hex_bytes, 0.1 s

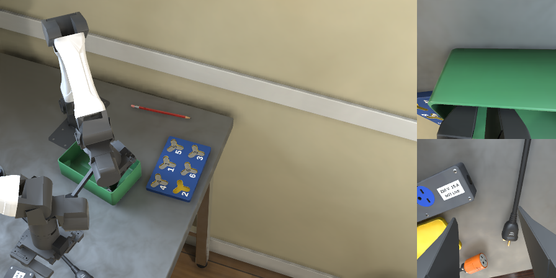R -347 1332 721, -4 100 -1, 50 3 86, 75. L -208 1424 954, 27 94 21, -66 2 75, 11. Camera 2262, 2 79 62, 100 -3 0

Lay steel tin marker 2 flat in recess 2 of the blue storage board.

8008008008008008000007D682E7D87D57E581CFD0
